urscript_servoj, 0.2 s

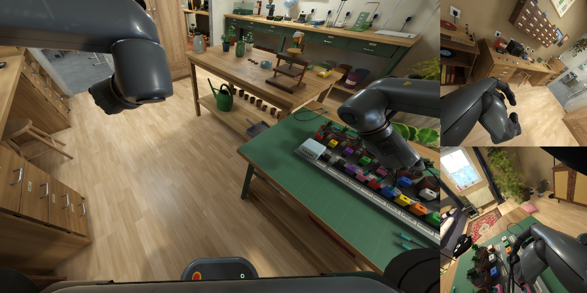R joints 122 99 -134 105 -105 115 38, 370 -538 192, 14 -81 -57, -98 -2 -22, 0, tips 15 43 108, 24 50 109, 6 45 63, -14 43 56. L joints 138 75 -112 123 -107 104 21, 508 241 344, 90 19 -40, 31 -91 27, 5, tips 17 -31 108, 25 -61 109, 6 -44 75, -13 -40 66. Torso joints 513. Base. Head -1 47. Camera 130 -4 527, 68 -2 -74, -3 -100 0
servoj([2.1283, 1.7331, -2.3340, 1.8287, -1.8369, 2.0073, 0.6616]) # right
rq_move(255) # right
set_thumb([0.015, 0.043, 0.108]) # right
set_index([0.024, 0.050, 0.109]) # right
set_middle([0.006, 0.045, 0.063]) # right
set_ring([-0.014, 0.043, 0.056]) # right
servoj([2.4084, 1.3088, -1.9603, 2.1530, -1.8681, 1.8181, 0.3643]) # left
rq_move(242) # left
set_thumb([0.017, -0.031, 0.108]) # left
set_index([0.025, -0.061, 0.109]) # left
set_middle([0.006, -0.044, 0.075]) # left
set_ring([-0.013, -0.040, 0.066]) # left
set_torso([0.513])
set_base([0.000, 0.000, 0.0000])
set_head([-0.0259, 0.8275])

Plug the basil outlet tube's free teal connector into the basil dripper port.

servoj([2.0871, 1.8576, -2.2203, 1.9649, -1.9169, 2.0148, 0.5359]) # right
set_thumb([0.019, 0.049, 0.104]) # right
set_index([0.023, 0.042, 0.104]) # right
set_ring([-0.013, 0.042, 0.057]) # right
servoj([2.4089, 1.3153, -1.9619, 2.1563, -1.8705, 1.8166, 0.3627]) # left
rq_move(243) # left
set_thumb([0.017, -0.032, 0.107]) # left
set_index([0.026, -0.061, 0.109]) # left
set_base([0.000, 0.000, -0.0006])
